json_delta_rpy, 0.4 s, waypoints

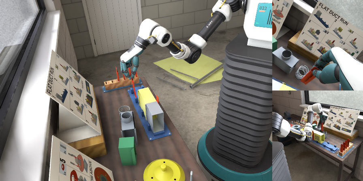R 600 -396 1031, 13 7 -99, 81 -59 6, 0, tips 15 43 124, 22 54 125, 7 52 125, -10 43 56, -22 41 51. Base. Camera 1207 197 1521, -60 -57 -56, -63 77 -10

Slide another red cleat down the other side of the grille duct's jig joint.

{"arm": {"position": {"x": 21.0, "y": 63.6, "z": 11.3}, "rotation": {"roll": 0.1, "pitch": 0.6, "yaw": 0.0}, "thumb": {"thumb_x": 6.4, "thumb_y": 37.3, "thumb_z": -22.8}, "index": {"index_x": -3.0, "index_y": -20.0, "index_z": -10.0}, "middle": {"middle_x": -2.6, "middle_y": -19.3, "middle_z": -12.8}, "ring": {"ring_x": -0.1, "ring_y": 0.3, "ring_z": -0.2}, "little": {"little_x": 0.4, "little_y": 0.0, "little_z": 0.0}}, "base": {"forward": -0.3, "left": -0.4, "turn_left": 0.0}}
